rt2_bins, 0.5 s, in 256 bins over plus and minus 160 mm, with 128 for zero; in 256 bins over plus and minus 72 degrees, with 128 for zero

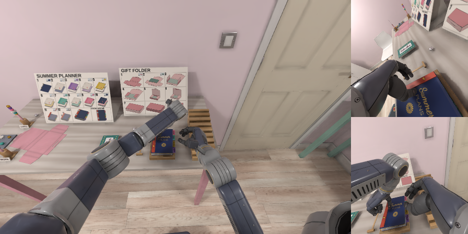R 482 -64 178, 49 62 -61, 85 -48 20, 13, tips 15 33 124, 24 61 126, 6 61 125, -10 40 66, -21 39 60. L 568 72 68, 3 3 -100, 1 -100 -3, 31, tips 15 -23 125, 24 -69 125, 6 -69 125, -10 -40 65, -22 -40 57. Base. Camera 115 -7 665, 71 -6 -70, -8 -100 0

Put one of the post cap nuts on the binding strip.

0 128 128 128 128 128 128 219 128 128 128 128 128 128 128 128 128 128 128 128 128 128 128 128 128 134 128 128 128 169 128 127 128 128 128 128 128 128 128 128 128 129 128 128 129 128 128 128
